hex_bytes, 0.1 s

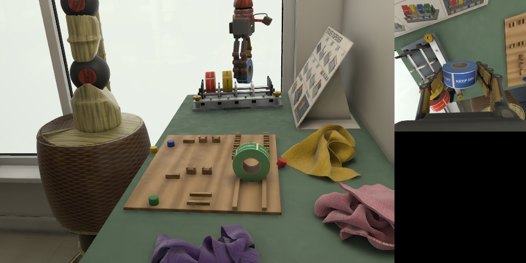R 145 288 1290, -1 100 0, -39 0 -92, 85. Camera 450, -3 36 93, 100 7 0

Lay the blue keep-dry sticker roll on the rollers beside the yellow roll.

7BE6D28077FC80774F66B
